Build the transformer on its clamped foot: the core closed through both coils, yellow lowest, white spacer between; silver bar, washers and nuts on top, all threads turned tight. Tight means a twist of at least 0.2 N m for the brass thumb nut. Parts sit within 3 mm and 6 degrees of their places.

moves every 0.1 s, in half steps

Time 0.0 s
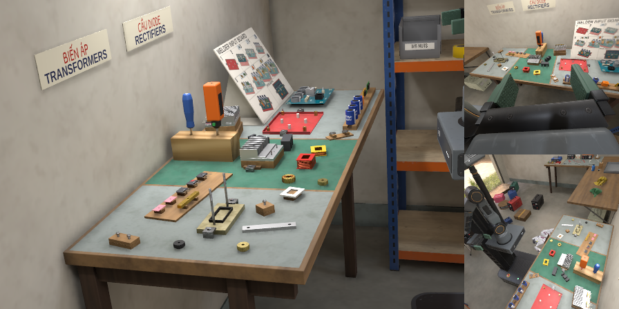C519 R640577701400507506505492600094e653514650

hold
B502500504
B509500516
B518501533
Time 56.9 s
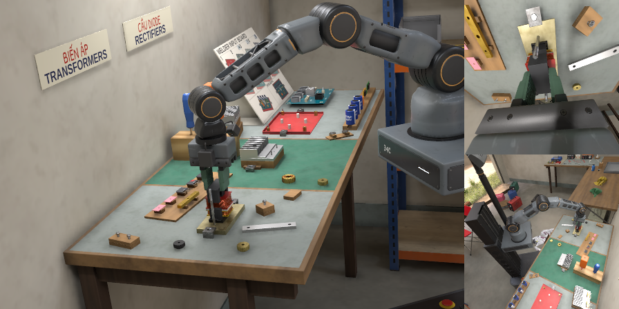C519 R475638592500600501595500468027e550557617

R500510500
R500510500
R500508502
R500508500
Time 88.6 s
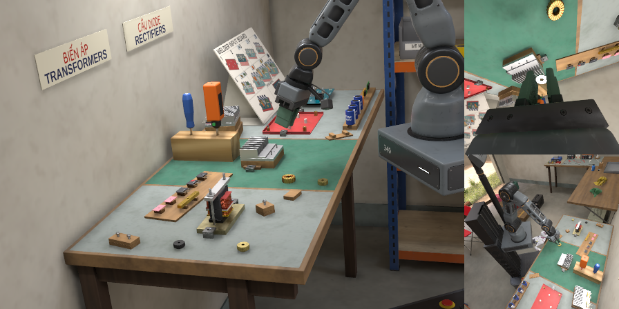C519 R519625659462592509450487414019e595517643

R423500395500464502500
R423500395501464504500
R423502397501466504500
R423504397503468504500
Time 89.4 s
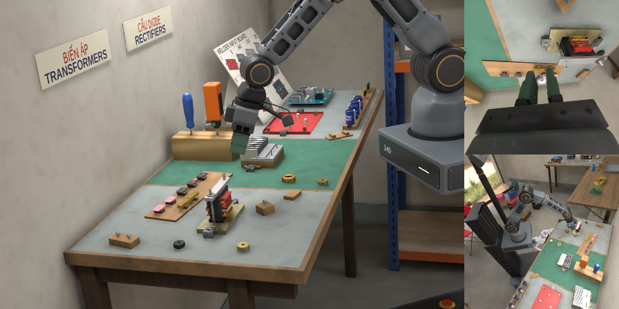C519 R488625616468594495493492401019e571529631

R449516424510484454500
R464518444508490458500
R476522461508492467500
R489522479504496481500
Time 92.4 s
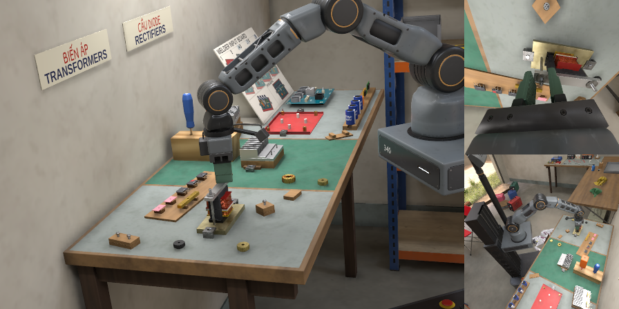C519 R479637603500600500501500400028e552550622

hold
hold
R502490498499500504500
R502470500497496508500
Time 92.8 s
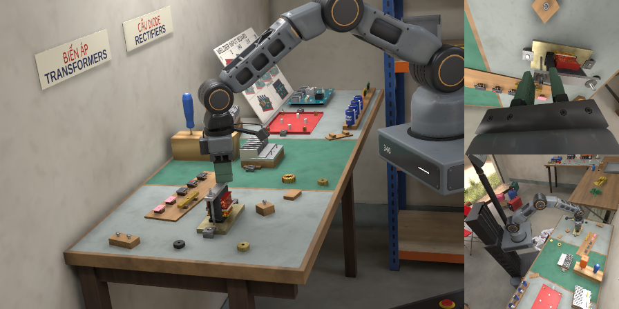C519 R479636603498600499502499400029e553549622

R511452507495490521500
R533448520493480537500
R559456530494468547515
R580468538500460546500
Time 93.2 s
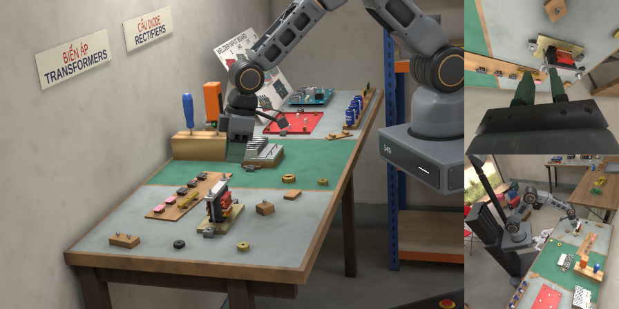C519 R488626607472596493520499402029e566533626

R591484544509452537500
R600494549517446524500
R604500550524442513500
R603508548529442504500
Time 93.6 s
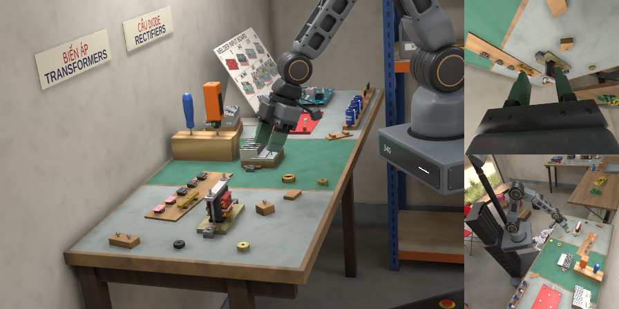C519 R508625617459591491555517418044e585521633

R601516547530442496500
R599526547529442490500
R593538546528446480500
R584550539524450466500
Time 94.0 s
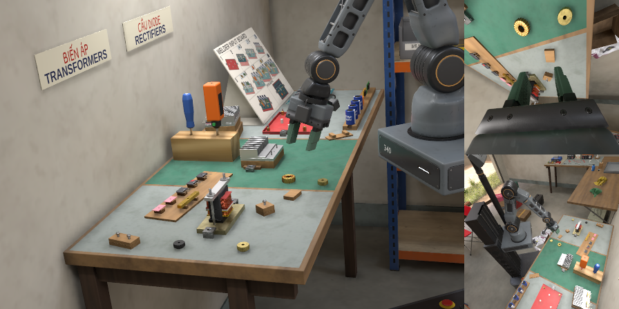C519 R529631626471595495584524451044e595517636

R569560531519456461500
R552570523513462462500
R534570515510470470500
R519564507505478479500
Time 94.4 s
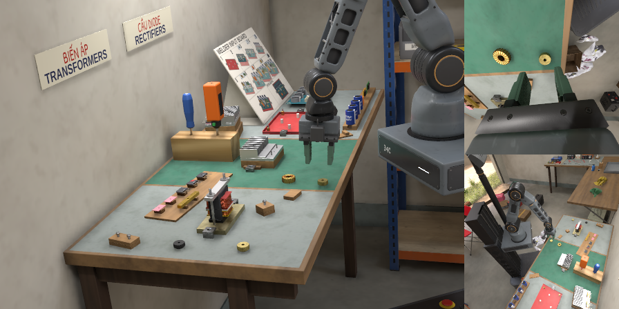C519 R538643630493600499596506474044e584521635

R510550503503484490500
R504534501501490494500
R502518502
R500508500
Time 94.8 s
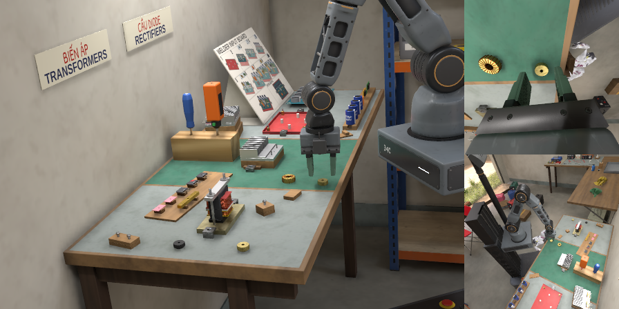C519 R539651631499600500598501482044e576525635

R500502500500500500500
hold
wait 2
R498516500
R498532500
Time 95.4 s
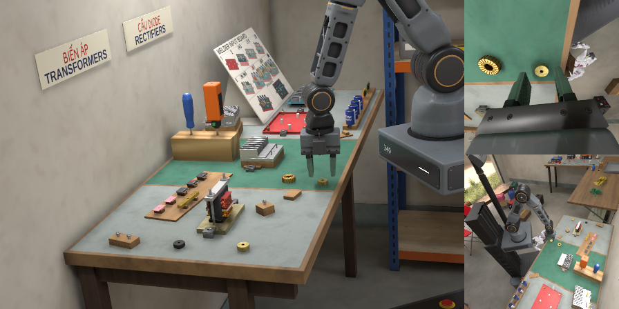C519 R539652631499600500598501482044e575526634

R500534500
R500524500
R502514500
hold
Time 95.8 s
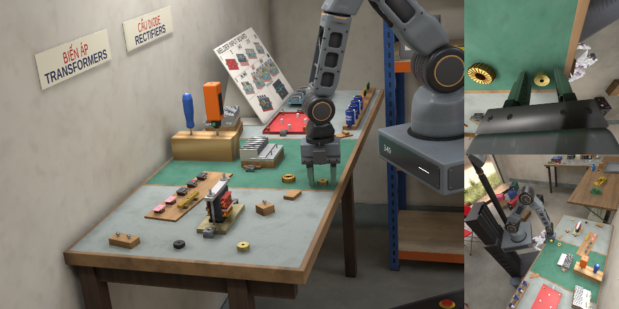C519 R539658631499600500598501482044e570529634

hold
R500498500500498500476
hold
R500500500
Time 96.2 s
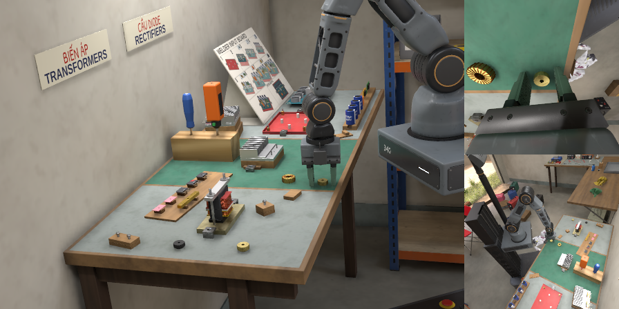C519 R539658631499600500599501483044e570529634

hold
hold
hold
hold
R500500500500500500492
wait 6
